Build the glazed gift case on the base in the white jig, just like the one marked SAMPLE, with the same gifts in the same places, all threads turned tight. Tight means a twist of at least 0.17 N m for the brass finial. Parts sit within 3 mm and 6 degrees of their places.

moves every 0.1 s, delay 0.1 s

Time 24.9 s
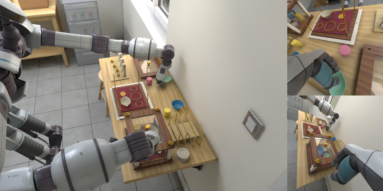C544 R502706375500600500550500586017t521539653i534577654m509577654e388652312 L534759559521588543539452579020t521462653i534422655m509422654e428686561

hold
hold
hold
L501500499
hold
hold
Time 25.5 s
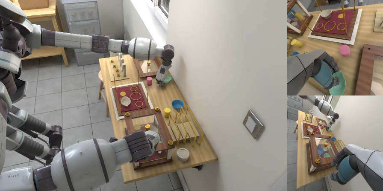C544 R502706375500600500550500586017t521539653i534577654m509577654e388652312 L534759558522588543539452579020t521462653i534422655m509422654e428686562

hold
Lt500498500i500502500m500501500
Lt500495500i500505500m500504500
Lm500504500
Lt500496500i500505500m500504500
Lt500496500i500505500m500504500
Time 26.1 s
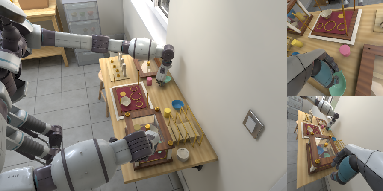C544 R502706375500600500550500586017t521539653i534577654m509577654e388652312 L534758558522588543539452579011t521458653i534427655m509425654e428686561

Lt500496500i500505500m500504500
Lt500496500i500506500m500505500
Lt500496500i500505500m500505500
Lt500496500m500505500
Lt500498500m500504500
